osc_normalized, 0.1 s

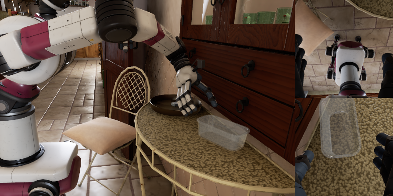R 766 -222 868, 34 -56 -75, -86 -52 -1, 103, tips 0 -61 145, 23 60 147, 0 59 147, -23 60 147. L 504 87 1035, 0 0 -100, 0 -100 0, 126, tips 0 76 145, 23 -74 147, 0 -74 147, -23 -74 147. Camera 529 -931 1121, 7 95 -30, 100 -7 2

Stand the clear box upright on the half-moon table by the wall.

[-0.042, 0.036, 0.072, 0.000, 0.000, 0.000, -0.64, 0.000, 0.000, 0.000, 0.000, 0.000, 0.000, 0.000, 0.000, 0.000, 0.000, 0.000, 0.000, 0.000, 0.000, 0.000, 0.000, 0.000, 0.000, -1.00, 0.000, 0.000, 0.000, 0.000, 0.000, 0.000, 0.000, 0.000, 0.000, 0.000, 0.000, 0.000]
